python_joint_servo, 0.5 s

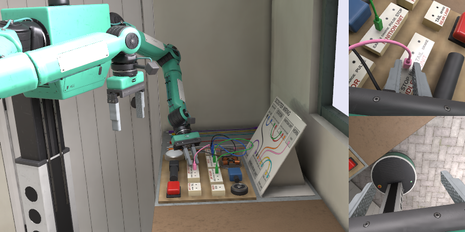R joints 77 57 -73 126 -92 99 -112, 457 -244 375, -1 0 -100, 1 -100 0, 110. L joints 24 67 -80 113 1 -17 49, 413 258 49, 50 -48 -72, -71 -71 -1, 18. Torso joints 878. Base. Camera 1026 -1109 671, -43 86 -27, 90 43 -5
right.servo_j([1.340, 0.997, -1.273, 2.207, -1.609, 1.728, -1.962])
right.gripper.move(0.110)
left.servo_j([0.410, 1.168, -1.390, 1.978, 0.016, -0.297, 0.849])
left.gripper.move(0.018)
torso.move(0.878)
base.move(0.000, 0.000, 0.000)

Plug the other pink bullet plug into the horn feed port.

left.servo_j([0.511, 1.371, -1.452, 2.236, 0.063, -0.470, 0.647])
left.gripper.move(0.024)
